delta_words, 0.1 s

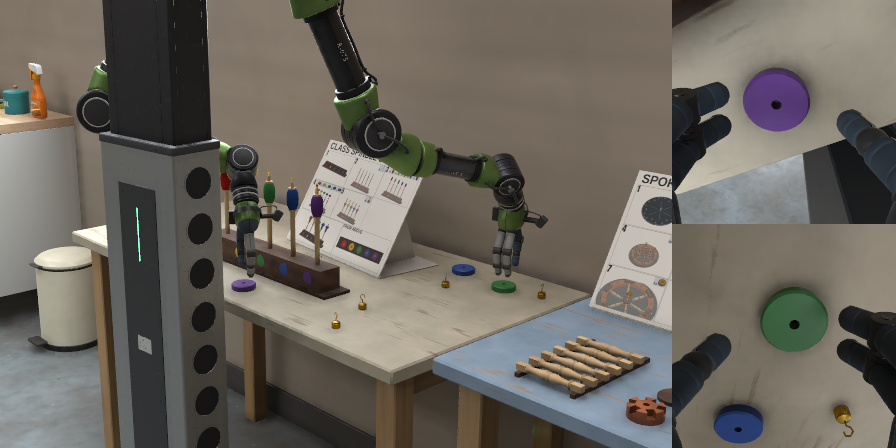R 402 680 2129, -1 100 -2, -48 -2 -88, 69, tips 0 -44 145, 12 43 147, -12 42 147. L -206 679 2133, 0 100 2, 21 2 -98, 69, tips 0 44 145, 12 -42 146, -12 -42 147. Base. Camera 740, 0 26 96, 100 0 0

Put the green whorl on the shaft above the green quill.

R left 10 down 26 near 3 open 1t500500500i500500500m500500500 L left 11 down 25 away 2 tipaway 0 open 1t500500500i500500500m500500500 B500500500
